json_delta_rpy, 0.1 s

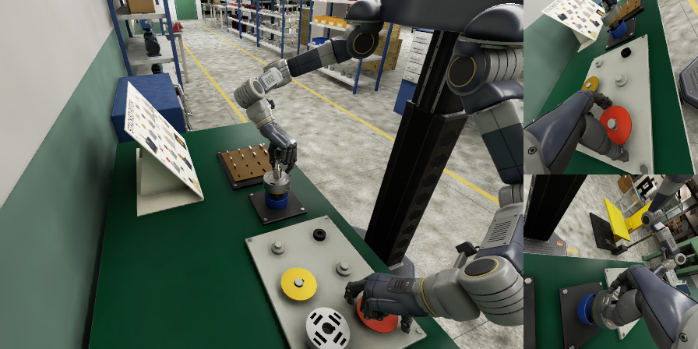R 455 -3 112, 15 17 -97, -71 71 1, 13, tips 15 28 124, 15 68 126, 6 43 70, -10 40 63, -21 39 58. L 426 426 19, 0 0 -100, -55 84 0, 92, tips 15 7 125, 24 -100 126, 6 -100 125, -10 -40 66, -22 -39 60. Base. Camera 745 612 564, -28 -77 -58, -94 35 -1

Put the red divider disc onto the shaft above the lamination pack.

{"right": {"position": {"x": 1.4, "y": -3.0, "z": 4.7}, "rotation": {"roll": -0.3, "pitch": 0.2, "yaw": -0.5}, "middle": {"middle_x": 0.0, "middle_y": -0.2, "middle_z": 1.2}, "ring": {"ring_x": 0.0, "ring_y": 0.3, "ring_z": 1.2}}}
